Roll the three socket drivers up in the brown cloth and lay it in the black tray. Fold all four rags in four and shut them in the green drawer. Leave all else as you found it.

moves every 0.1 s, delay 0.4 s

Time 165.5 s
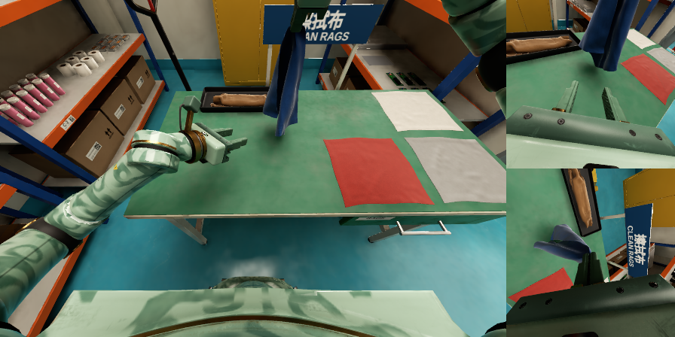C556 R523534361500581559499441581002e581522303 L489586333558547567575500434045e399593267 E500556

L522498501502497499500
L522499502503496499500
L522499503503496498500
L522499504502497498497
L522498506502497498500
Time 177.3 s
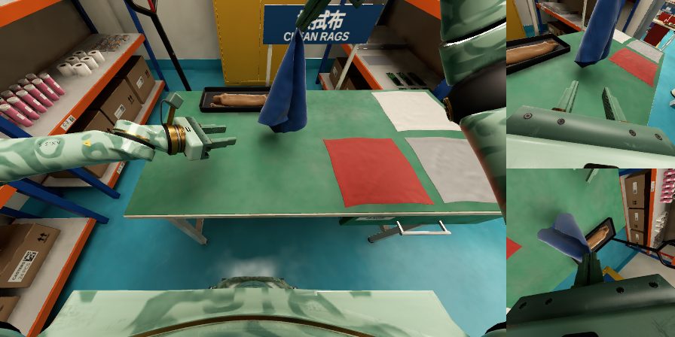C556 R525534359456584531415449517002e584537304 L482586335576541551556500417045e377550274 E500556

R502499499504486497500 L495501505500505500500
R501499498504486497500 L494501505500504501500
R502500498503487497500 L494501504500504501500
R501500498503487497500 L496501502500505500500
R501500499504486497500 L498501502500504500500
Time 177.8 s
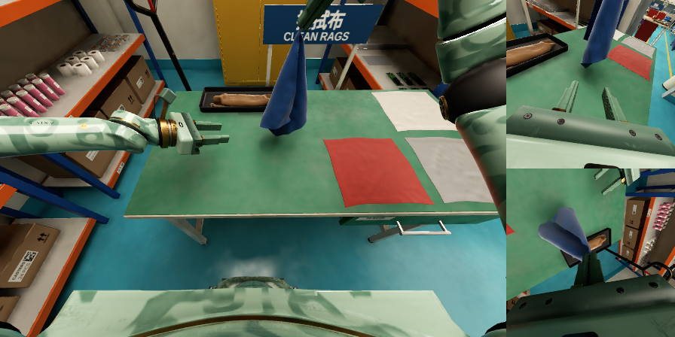C556 R526533359453585524412454491002e582537304 L478587338581540543547500412045e378536277 E500556

R501499499504486497500 L499501502500503501500
R501499498504487498500 L499501502500502501500
R501499498505487499500 L500501502500502500500
R501500498505487499500 L500500502e502501502
R501500499505487499500e500499500 L500500502e499504500
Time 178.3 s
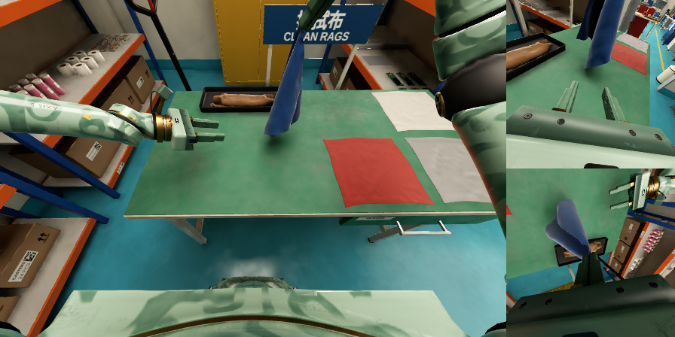C556 R526534358452586518415460465002e580536304 L475587340584540537540500408045e385523282 E500556

R501499499505486499500 L500500501e499503500
R501499498505486499500e503496499 L500501501500501500500e500503501
R501499498506487499500 L500501502e499502500
R501499499506487499500e502497499 L500501501e500502501
R500499499505487499500 L500500501e501501501
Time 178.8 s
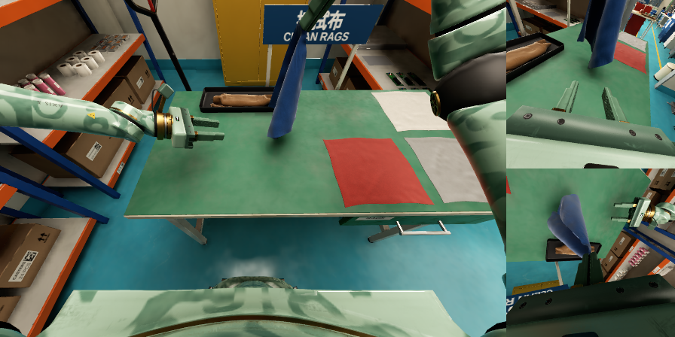C556 R527534358451586513426467442002e579536305 L475588342585541534538500407045e386522284 E500556

R501499498505487499500 L500499502500501500500e501501501
R501500498505487499500 L500500502e500504501
R501500499505486499500 Le500504501
R500499499505486499500 L500500501
R500499498505487499500 L500500501e501501501
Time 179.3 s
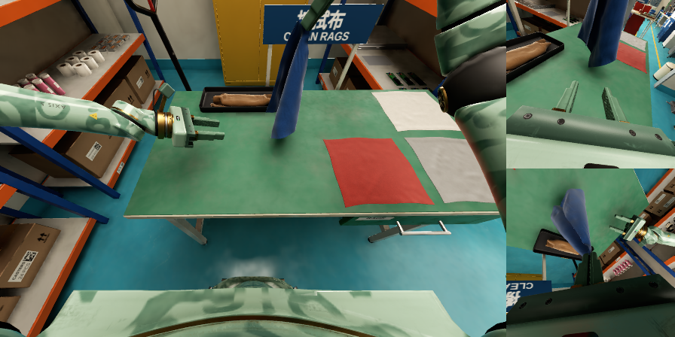C556 R527533358450586509443475422002e579534305 L475589342585541534537500407045e387523284 E500556

R501499498504490499500e501496499 L501500501500501500500e500503500
R501500499503493500500 Le499504500
hold
hold
hold
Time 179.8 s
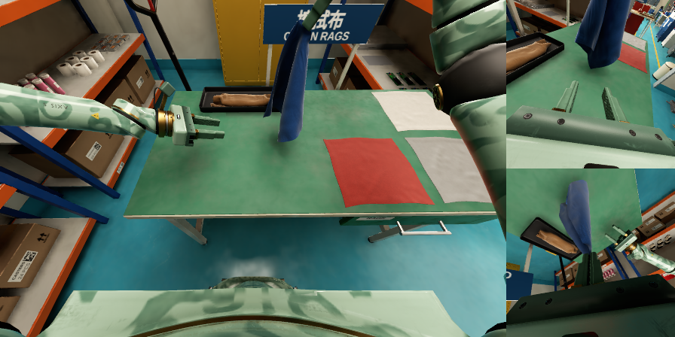C556 R527533357450586505464484408002e577533305 L475589344585541533536500407045e387524284 E500556

hold
hold
hold
R500499499
hold
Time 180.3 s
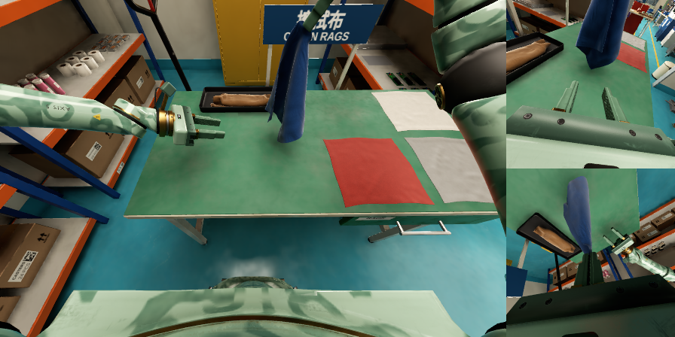C556 R528534357450586504470486406002e578533305 L475589344586541532535500406045e387525284 E500556

hold
hold
hold
hold
hold
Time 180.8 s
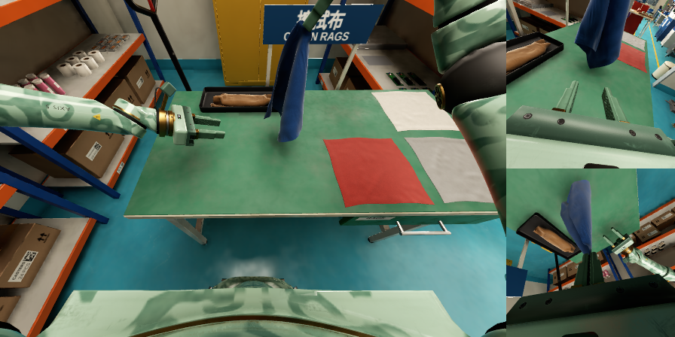C556 R528534357450586504470486406002e578533305 L475589344586541532535500406045e387525284 E500556

hold
L504498499500498500500
L509496499500496500500
L513494498501494500500
L516493498501493499500
